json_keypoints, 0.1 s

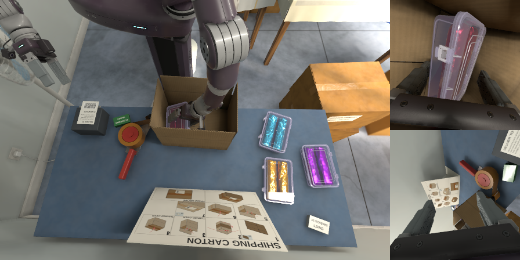R 380 -144 324, 53 60 -59, -54 -30 -79, 81. L 303 227 64, 18 -54 -82, 27 -77 57, 92. Base. Camera 585 396 825, -32 -12 -94, -29 96 -2
{"right": {"points": [315.6, -216.3, 394.9, 406.9, -129.2, 363.4, 352.6, -158.9, 284.2]}, "left": {"points": [281.8, 291.6, 162.3, 318.2, 183.3, 95.5, 287.6, 269.8, 31.9]}, "base": [0.0, 0.0, 0.000]}

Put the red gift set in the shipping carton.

{"right": {"points": [315.5, -216.7, 394.8, 406.8, -129.5, 363.4, 352.5, -159.2, 284.1]}, "left": {"points": [280.5, 292.6, 149.7, 317.1, 184.7, 82.5, 286.5, 271.2, 19.2]}, "base": [0.1, 0.0, 0.000]}
